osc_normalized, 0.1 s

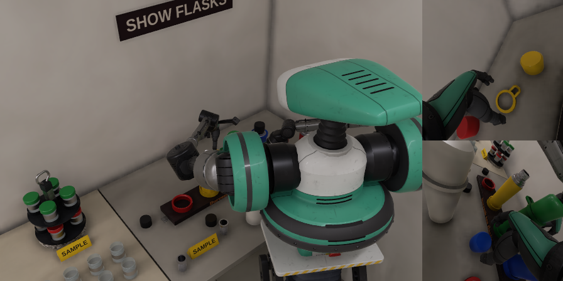R 407 70 89, -1 0 -100, 15 99 -1, 78, tips 15 0 124, 23 94 125, 7 93 125, -10 41 65, -22 39 59. L 654 197 69, 0 0 -100, -99 15 0, 86, tips 15 4 124, 24 -97 125, 6 -98 125, -10 -40 66, -21 -39 59. Base. Camera -723 358 1116, 80 -8 -60, -13 -99 -3

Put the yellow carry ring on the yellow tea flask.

[0.000, 0.000, 0.000, 0.000, 0.000, 0.000, -0.64, 0.000, 0.000, 0.000, 0.000, 0.000, 0.000, 0.000, 0.000, 0.000, 0.000, 0.000, 0.000, 0.000, 0.000, 0.000, 0.000, 0.002, -0.005, 0.000, 0.000, 0.000, -0.80, 0.000, 0.000, 0.000, 0.000, 0.000, 0.000, 0.000, 0.000, 0.000, 0.000, 0.000, 0.000, 0.000, 0.000, 0.000, 0.000, 0.000, 0.000]
